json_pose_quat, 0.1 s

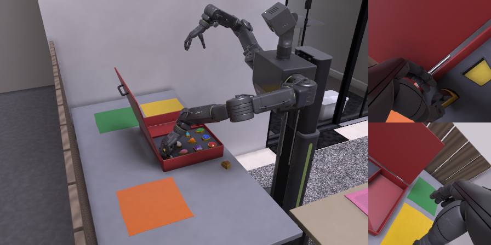R 354 -381 437, 0 0 -100, 100 0 0, 81, tips 13 -10 103, 18 89 104, 3 89 105, -11 90 102, -24 88 86. L 616 36 79, 0 0 -100, -99 -14 0, 31, tips 13 -18 105, 21 -61 106, 5 -61 105, -8 -35 52, -18 -33 46. Base. Camera 861 1223 951, -22 -83 -51, -96 27 -2
{"right": {"position": [0.354, -0.381, 0.437], "rotation": [0.002, -0.707, -0.707, 0.000], "gripper": 0.081, "thumb": [0.013, -0.010, 0.103], "index": [0.018, 0.089, 0.104], "middle": [0.003, 0.089, 0.105], "ring": [-0.011, 0.090, 0.102], "little": [-0.024, 0.088, 0.086]}, "left": {"position": [0.616, 0.036, 0.079], "rotation": [0.000, -0.756, 0.655, 0.000], "gripper": 0.031, "thumb": [0.013, -0.018, 0.105], "index": [0.021, -0.061, 0.106], "middle": [0.005, -0.061, 0.105], "ring": [-0.008, -0.035, 0.052], "little": [-0.018, -0.033, 0.046]}, "base": [0.000, 0.000, 0.000]}

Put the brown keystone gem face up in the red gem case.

{"right": {"position": [0.353, -0.381, 0.437], "rotation": [0.001, -0.707, -0.707, 0.000]}, "left": {"position": [0.593, 0.043, 0.128], "gripper": 0.030, "thumb": [0.012, -0.018, 0.105], "index": [0.021, -0.061, 0.105], "ring": [-0.008, -0.035, 0.054], "little": [-0.018, -0.033, 0.048]}}
